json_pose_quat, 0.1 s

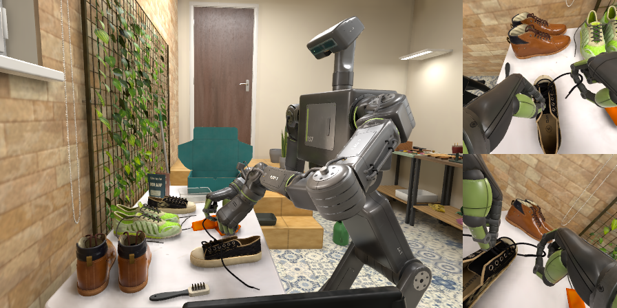R 430 -123 98, 37 17 -91, 93 2 38, 0, tips 18 36 106, 22 49 107, 7 45 62, -10 43 56, -22 42 51. L 396 -21 104, -12 -43 -90, -97 -16 21, 0, tips 14 -42 124, 17 -53 126, 6 -44 65, -10 -42 58, -22 -41 53. Base. Camera 643 811 467, -29 -95 -13, -96 29 2
{"right": {"position": [0.430, -0.123, 0.098], "rotation": [0.076, 0.672, 0.711, 0.193], "gripper": 0.000, "thumb": [0.018, 0.036, 0.106], "index": [0.022, 0.049, 0.107], "middle": [0.007, 0.045, 0.062], "ring": [-0.010, 0.043, 0.056], "little": [-0.022, 0.042, 0.051]}, "left": {"position": [0.396, -0.021, 0.104], "rotation": [0.210, 0.755, -0.615, 0.090], "gripper": 0.000, "thumb": [0.014, -0.042, 0.124], "index": [0.017, -0.053, 0.126], "middle": [0.006, -0.044, 0.065], "ring": [-0.010, -0.042, 0.058], "little": [-0.022, -0.041, 0.053]}, "base": [0.000, 0.000, 0.000]}

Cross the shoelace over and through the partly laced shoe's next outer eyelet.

{"right": {"position": [0.430, -0.124, 0.098], "thumb": [0.018, 0.043, 0.103], "index": [0.021, 0.043, 0.103], "middle": [0.007, 0.045, 0.063], "ring": [-0.010, 0.044, 0.056], "little": [-0.021, 0.041, 0.051]}, "left": {"rotation": [0.211, 0.754, -0.616, 0.089], "thumb": [0.015, -0.046, 0.122], "index": [0.017, -0.050, 0.125], "middle": [0.006, -0.044, 0.068], "ring": [-0.010, -0.042, 0.060], "little": [-0.021, -0.040, 0.055]}}
